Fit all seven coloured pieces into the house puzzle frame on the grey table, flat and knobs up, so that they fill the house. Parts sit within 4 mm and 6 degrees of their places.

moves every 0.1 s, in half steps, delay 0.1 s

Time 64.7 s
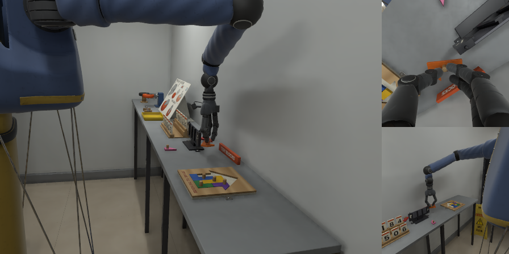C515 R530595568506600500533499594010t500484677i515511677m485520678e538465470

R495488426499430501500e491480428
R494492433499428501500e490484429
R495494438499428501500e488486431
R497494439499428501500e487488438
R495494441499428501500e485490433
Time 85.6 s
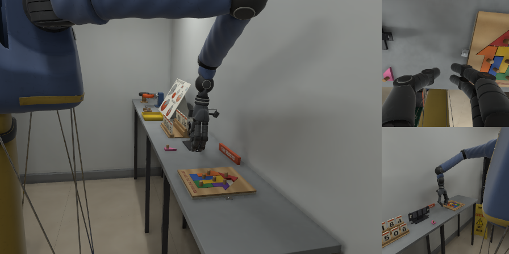C515 R510597547492600496528498404022t500477676i515522678m485521678e536463460

R424498597500496497500e511512615
R425498595501496499500e506506612
R428498590501498499500
R431498584503498497500
R443498573
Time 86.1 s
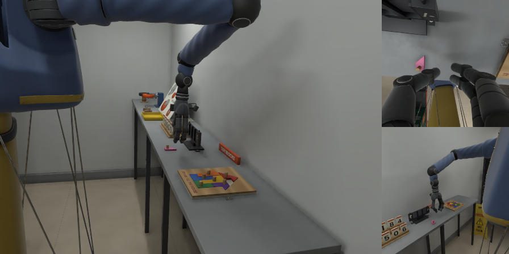C515 R490597574495600496531498405022t500477676i515522678m485521678e537466493

R454498559501498499500
R464498543e492502552
R474498528
R486496514
R494498506500500500500
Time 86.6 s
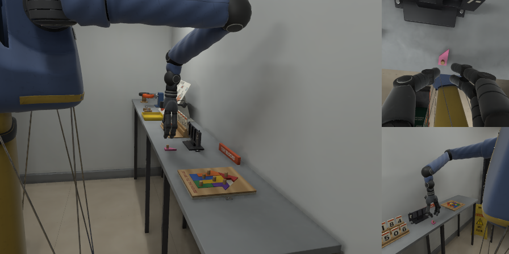C515 R481597586496600497532498405022t500477676i515522678m485521678e536466506

hold
R497498500
hold
hold
R494530503m500499500
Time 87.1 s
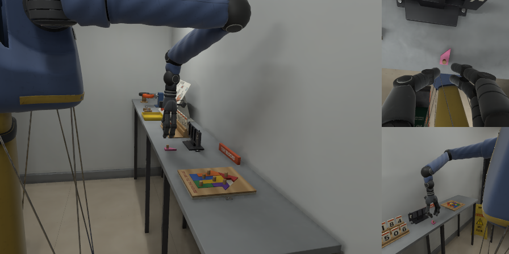C515 R480597587496600497532498405022t500477676i515522678m485521678e536466507

R493562504t500503499i500498499m500497499
R494562503t500499500i500501500m500499500
R497544500t500503499i500498499m500498499
R499522499t500505499i500496500m500496499
Rt500507498i500495499m500495498
